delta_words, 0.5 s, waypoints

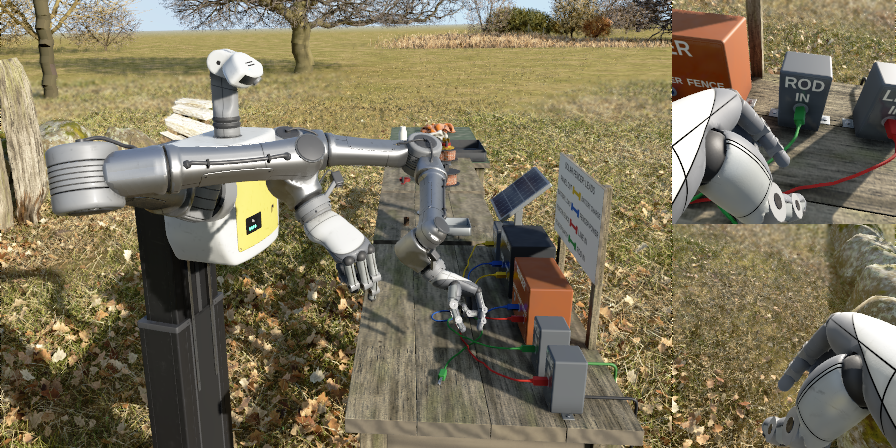R 36 439 1041, 20 97 15, 60 0 -80, 17, tips 15 28 134, 16 74 136, 7 47 80, -11 43 71. L 312 704 1431, 11 81 -57, -94 -10 -32, 17, tips 15 -27 134, 16 -74 135, 7 -47 80, -11 -43 71. Base. Camera 812, -1 29 96, 100 2 0

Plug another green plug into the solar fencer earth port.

R right 0 tipaway 0 close 1t500500500i500500500m500500499r500500500 L left 47 down 7 away 2 cw 34 tipright 5 close 1t500500500i500500500m500500500r500500500 B500500500
